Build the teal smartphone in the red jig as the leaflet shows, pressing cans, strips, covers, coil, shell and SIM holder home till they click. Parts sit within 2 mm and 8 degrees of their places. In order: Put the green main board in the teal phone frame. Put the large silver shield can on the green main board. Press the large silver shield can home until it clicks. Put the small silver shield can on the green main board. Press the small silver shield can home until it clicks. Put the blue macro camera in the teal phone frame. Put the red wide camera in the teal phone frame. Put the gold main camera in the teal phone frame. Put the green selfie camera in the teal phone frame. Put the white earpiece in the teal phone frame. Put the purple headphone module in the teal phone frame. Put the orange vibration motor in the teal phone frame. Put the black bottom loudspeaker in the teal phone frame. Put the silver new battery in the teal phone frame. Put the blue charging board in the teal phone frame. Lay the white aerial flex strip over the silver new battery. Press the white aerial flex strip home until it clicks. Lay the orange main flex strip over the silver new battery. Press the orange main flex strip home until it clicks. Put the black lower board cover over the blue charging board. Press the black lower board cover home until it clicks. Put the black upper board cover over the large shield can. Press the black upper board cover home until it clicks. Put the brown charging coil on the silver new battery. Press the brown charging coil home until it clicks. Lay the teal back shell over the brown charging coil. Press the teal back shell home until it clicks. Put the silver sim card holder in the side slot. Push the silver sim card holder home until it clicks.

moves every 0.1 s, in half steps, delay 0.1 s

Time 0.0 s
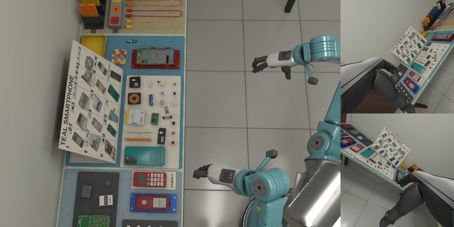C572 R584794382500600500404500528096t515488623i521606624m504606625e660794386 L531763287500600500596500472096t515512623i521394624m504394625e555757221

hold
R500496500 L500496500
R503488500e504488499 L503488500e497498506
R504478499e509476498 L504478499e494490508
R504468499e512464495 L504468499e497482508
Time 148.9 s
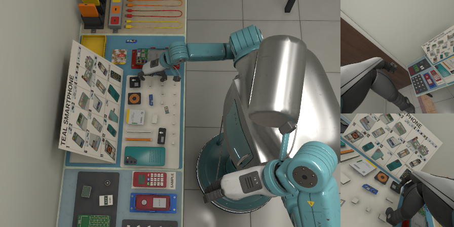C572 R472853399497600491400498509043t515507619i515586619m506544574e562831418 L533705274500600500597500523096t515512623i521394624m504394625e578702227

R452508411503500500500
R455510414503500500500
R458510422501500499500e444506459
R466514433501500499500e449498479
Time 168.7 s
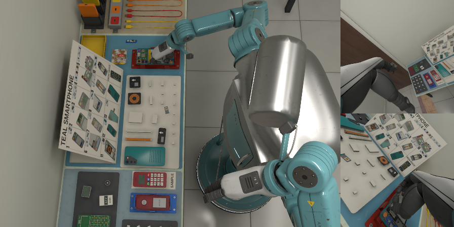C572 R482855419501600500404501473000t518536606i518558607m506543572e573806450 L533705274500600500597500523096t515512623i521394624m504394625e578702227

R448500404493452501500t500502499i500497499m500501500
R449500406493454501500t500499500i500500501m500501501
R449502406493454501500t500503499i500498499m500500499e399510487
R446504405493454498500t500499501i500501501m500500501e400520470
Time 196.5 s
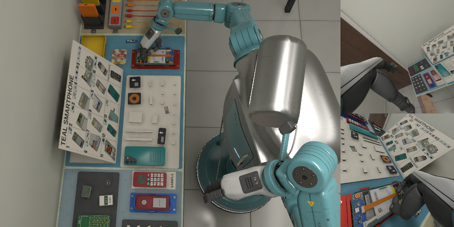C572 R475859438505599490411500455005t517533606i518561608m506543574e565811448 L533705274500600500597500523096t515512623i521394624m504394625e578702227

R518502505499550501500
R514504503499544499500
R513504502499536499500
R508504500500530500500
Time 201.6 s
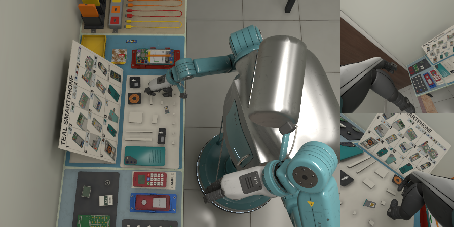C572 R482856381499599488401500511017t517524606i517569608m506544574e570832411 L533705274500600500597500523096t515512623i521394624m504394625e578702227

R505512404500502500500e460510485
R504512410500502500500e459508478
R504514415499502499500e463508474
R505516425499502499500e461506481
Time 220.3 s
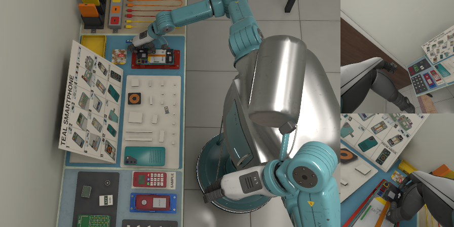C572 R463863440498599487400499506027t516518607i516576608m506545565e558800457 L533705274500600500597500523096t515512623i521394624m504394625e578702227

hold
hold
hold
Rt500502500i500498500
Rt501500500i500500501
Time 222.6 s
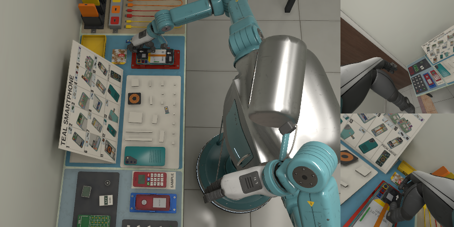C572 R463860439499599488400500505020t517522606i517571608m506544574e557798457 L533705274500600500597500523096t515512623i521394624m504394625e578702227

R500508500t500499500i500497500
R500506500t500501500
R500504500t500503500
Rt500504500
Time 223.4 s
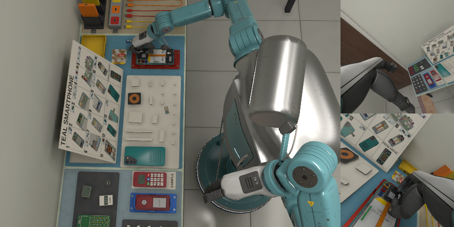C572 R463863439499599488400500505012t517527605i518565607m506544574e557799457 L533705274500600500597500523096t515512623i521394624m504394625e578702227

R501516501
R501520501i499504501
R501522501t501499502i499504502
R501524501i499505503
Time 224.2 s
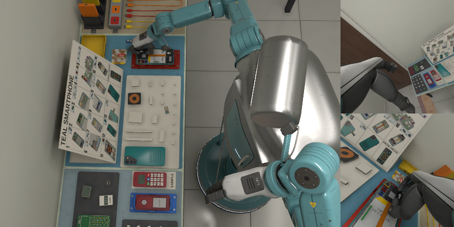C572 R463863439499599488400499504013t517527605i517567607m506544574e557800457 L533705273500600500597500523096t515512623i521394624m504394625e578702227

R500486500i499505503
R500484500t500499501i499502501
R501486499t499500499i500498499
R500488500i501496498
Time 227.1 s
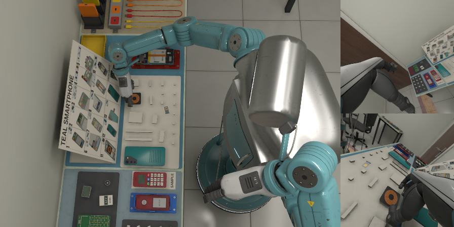C572 R453863388512599500500500400034t515513609i515581611m506544574e511805431 L533705274500600500597500523096t515512623i521394624m504394625e578702227

hold
hold
R501508499i500499500
R503518497t500501499i500499499
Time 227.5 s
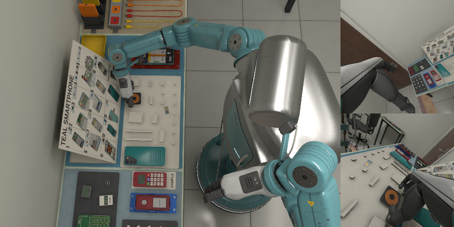C572 R453863388512599500501500400034t515513609i515581611m506544574e511806431 L533705274500600500597500523096t515512623i521394624m504394625e578702227

R503522497
R503522497500498500500
R501516499
R499508499
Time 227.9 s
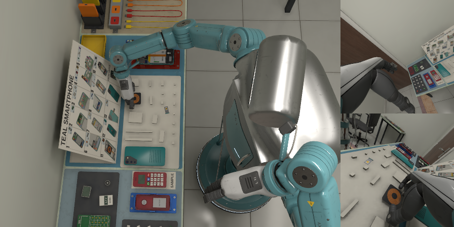C572 R454868388512599500502500400033t515514609i515580610m506544574e511807429 L533705274500600500597500523096t515512623i521394624m504394625e578702227

hold
hold
hold
Rt501505498i501495498
hold
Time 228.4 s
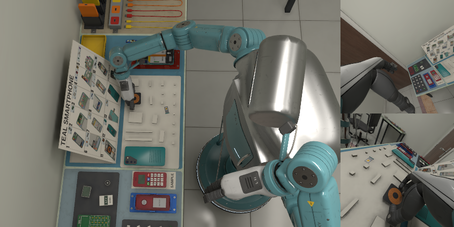C572 R454868388512599500502500400032t515515608i515580610m506544574e511807429 L533705274500600500597500523096t515512623i521394624m504394625e578702227

Rt501503499i500500499
Rt500501500i500499500m500500499
Rt500503500i500497500m500500497
hold
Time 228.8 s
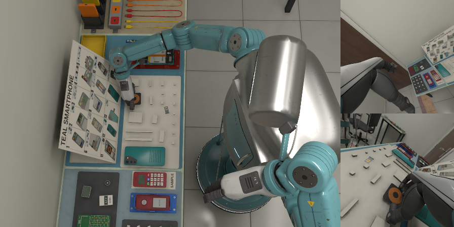C572 R454868388512599500502500400029t516517607i516578609m506544574e511807429 L533705274500600500597500523096t515512623i521394624m504394625e578702227

Rt501504499i501495498m500500497
R500498500m500500497
R500490500i501496498m500500497
R503480500t500504499m500500497
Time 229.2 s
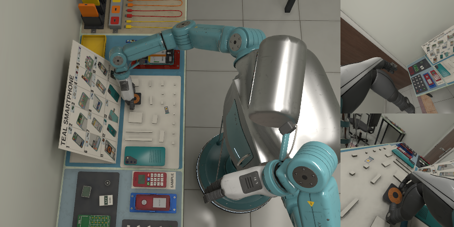C572 R454868388512599501502500400029t516516607i516577608m506544569e511807429 L533705274500600500597500523096t515512623i521394624m504394625e578702227

R503476500
R500482500m500500497
R497490500
hold
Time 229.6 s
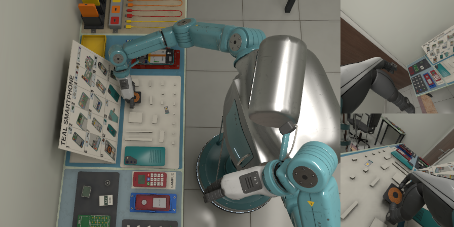C572 R454864388512599501502500400029t516517607i516578608m506544566e511806431 L533705274500600500597500523096t515512623i521394624m504394625e578702227

R500498500
hold
hold
R503492506
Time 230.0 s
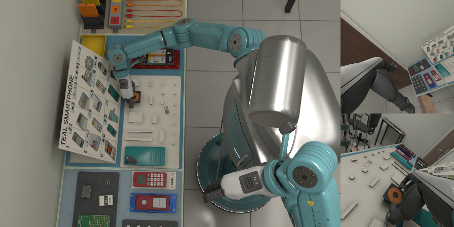C572 R454863388512599500502500400029t516517607i516578608m506544565e511806431 L533705274500600500597500523096t515512623i521394624m504394625e578702227

R506482513499500499500
R514476528
R522476545
R528478564
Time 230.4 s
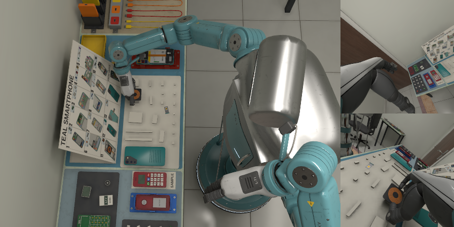C572 R456860392513599500502500400029t516517607i516578608m506544565e514804436 L533705274500600500597500523096t515512623i521394624m504394625e578702227

R536484575
R540488583500500497500
R538492584
R538496584500502497500
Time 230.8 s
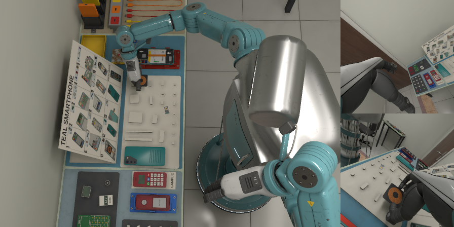C572 R464856408513599500501500400029t516517607i516578608m506544565e523799447 L533705274500600500597500523096t515512623i521394624m504394625e578702227

R539500581
R536502578
R533506572499500499500
R530510562
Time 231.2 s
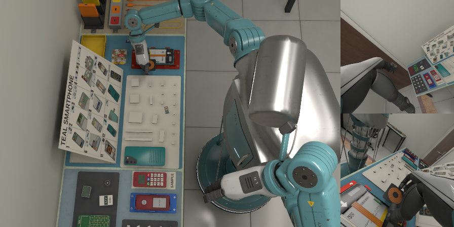C572 R472856426514599499500499400029t516517607i516578608m506544565e530793455 L533705274500600500597500523096t515512623i521394624m504394625e578702227

R524514551
R518518538501500499500
R511518527
R506514516
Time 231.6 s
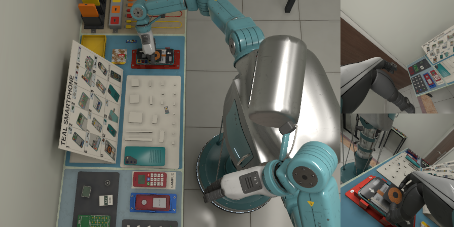C572 R477860435515599499500499400029t516517607i516578608m506544565e533792456 L533705274500600500597500523096t515512623i521394624m504394625e578702227

R503510506
R500506500
hold
hold
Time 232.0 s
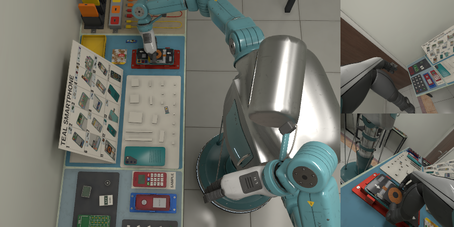C572 R477862437515599499500499400029t516517607i516578608m506544565e533793456 L533705274500600500597500523096t515512623i521394624m504394625e578702227

hold
R500504500501500499500
R500508503
hold
R500504500
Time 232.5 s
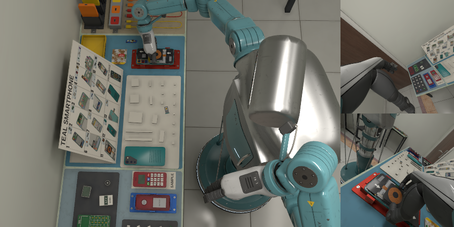C572 R477863437516599500500500400029t516517607i516578608m506544565e532793455 L533705274500600500597500523096t515512623i521394624m504394625e578702227

hold
hold
hold
hold
Rt500502499i500498499m500500503
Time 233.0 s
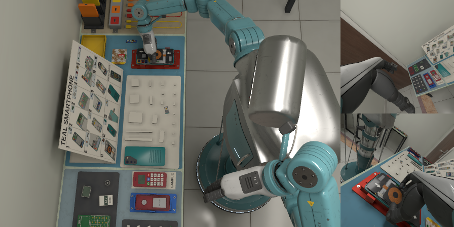C572 R477863437516599500500500400029t516517607i516578608m506544565e532793455 L533705274500600500597500523096t515512623i521394624m504394625e578702227

R501496501500502500500t500499500i499500500m500499507
R501490501500504503500t499499500i499501500m500499508
R501488499501506504500t499498500i500501500m500500506
R502488496501506504500e513478515
R502490496500504503500
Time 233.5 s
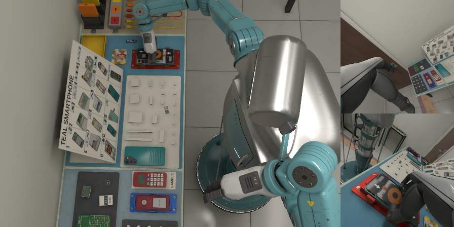C572 R478861437514599500497500400031t516515607i516579608m506543574e535790458 L533705274500600500597500523096t515512623i521394624m504394625e578702227

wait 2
Rt500501500
hold
R501502501t501505499i501495500
R501504501
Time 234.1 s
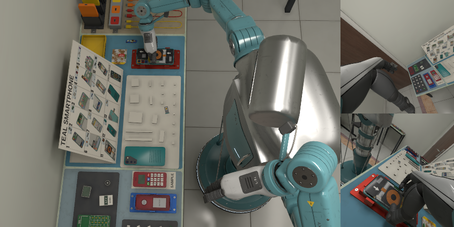C572 R478860437513599500496500400030t516516607i516579608m506543574e535789458 L533705274500600500597500523096t515512623i521394624m504394625e578702227

R500508500t501505499i501495500
R500510500500500503500t500504500i500495500
R500510500t500503500
R500506500i500498500
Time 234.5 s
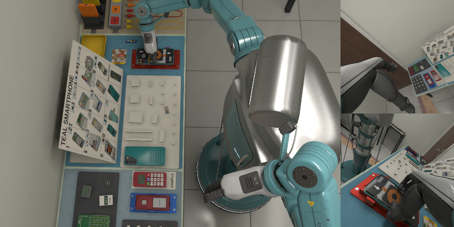C572 R478862437512599499496500400021t516522606i517572608m506543574e535790458 L533705274500600500597500523096t515512623i521394624m504394625e578702227

R500506500t500499500i500498500
R500506500t501504499i501493498m500500498
R500508500t501500500i500499500m500500499
R500510500t501500500i500502500m500500501
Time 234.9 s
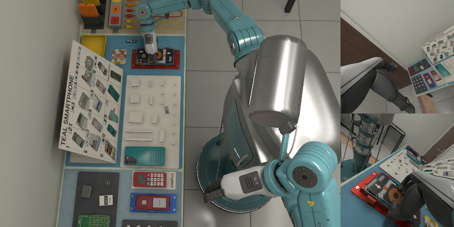C572 R478863437512599500496500400016t517524606i517567607m506543573e535791457 L533705274500600500597500523096t515512623i521394624m504394625e578702227

R500514500t500499501i499504501m500500501
R501518499i499504501
R503522500i499505502
R503524500t499499502
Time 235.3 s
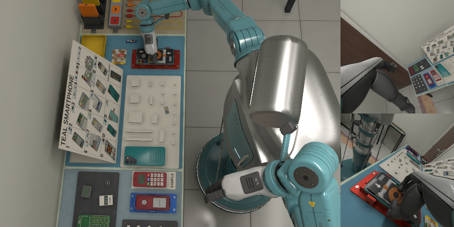C572 R478864437511599500496500400017t517524605i517567606m506543574e535792457 L533705273500600500597500523096t515512623i521394624m504394625e578702227

R501524499i499506503
Rt499498503i499506503
R501514499
R503500497t498497504i498507504
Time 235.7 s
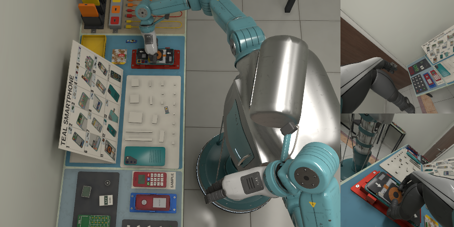C572 R478864437511599500496500400017t518524605i517569606m506543574e535792457 L533705273500600500597500523096t515512623i521394624m504394625e578702226

R501490499i498507504
R501486499
R501484499t500500499i500501501
R500486500t501501498i501496498
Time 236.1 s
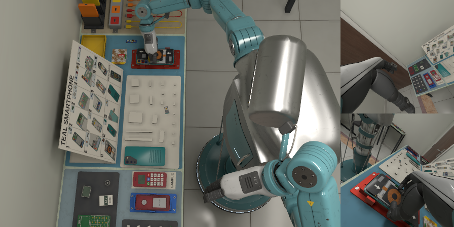C572 R478861437512599500496500400023t516522608i516575610m506543574e536790458 L533705274500600500597500523096t515512623i521394624m504394625e578702227

R499492501
Ri500497498
R500498500t500501500i500498499
hold
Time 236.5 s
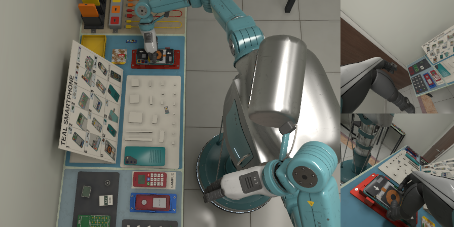C572 R478860437512599499496500400019t517523606i517571608m506543574e536789458 L533705274500600500597500523096t515512623i521394624m504394625e578702227

hold
R499494490t499493500i499507500
R498486477t498488506i498512506
R496482457t499485513i499516515
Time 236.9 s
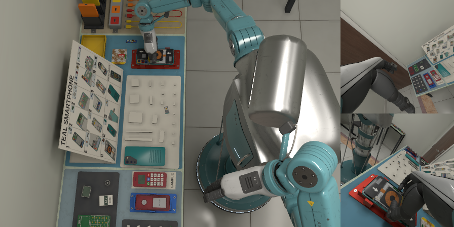C572 R478858435512599500496500400028t516517608i516577610m506543574e536788459 L533705274500600500597500523096t515512623i521394624m504394625e578702227

R494482437500500503500t499485515i499517516
R491486416t500485511i500514510
R491488400500500503500i500507503
R490490393500500503500t501495501
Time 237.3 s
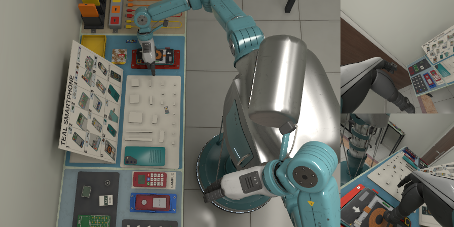C572 R476855418510600500496501400057t515498624i515597626m506543574e535790458 L533705274500600500597500523096t515512623i521394624m504394625e578702227

R491492392498500504500t500498500
R491496392
R490498393500500503500
R490498393500500503500
